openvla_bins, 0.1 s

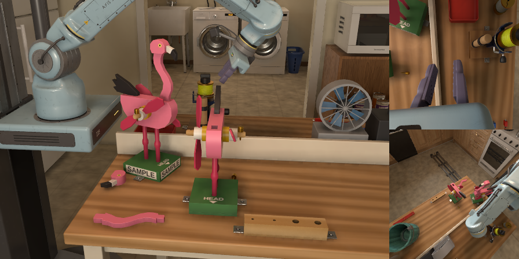R 82 -162 1152, -57 69 46, -2 -57 82, 28. Base. Camera 518, -1 -93 -37

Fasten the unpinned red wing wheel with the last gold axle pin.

129 148 123 126 109 109 98 128 128 128
